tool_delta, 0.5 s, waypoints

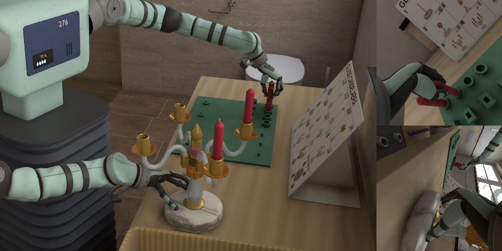R 1 782 1039, 75 59 -32, 44 -8 89, 79, tips 3 -6 103, 13 87 105, 3 84 106. L 309 733 1590, 0 100 0, -97 0 24, 13, tips 13 -26 104, 20 -49 105, 5 -53 105. Base. Camera 818, 1 48 88, 100 -2 0

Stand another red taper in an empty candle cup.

R505498505501501500496t510502502i505496502m500500500 L503499461500500501487t501487496i499507498m500506497 B500500500
